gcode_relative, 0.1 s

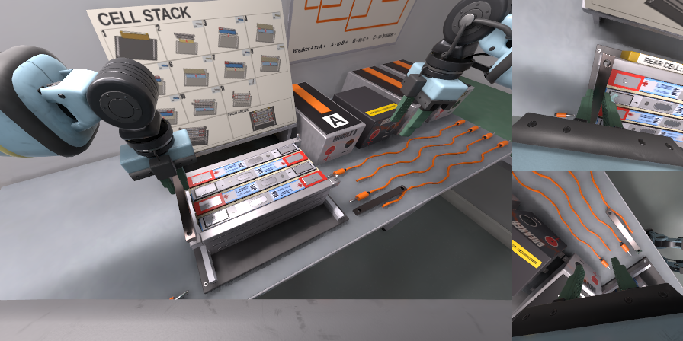R 566 -363 187, 1 0 -100, -100 7 -1, 50. L 417 171 132, -1 0 -100, 42 -91 0, 18. Base. Head 0 50. Camera 184 0 462, 64 0 -77, 0 -100 0

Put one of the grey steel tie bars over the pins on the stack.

T2 G91 G1 X-0.3 Y0.0 Z-2.6 A0.0 B0.0 C0.0 S0.0
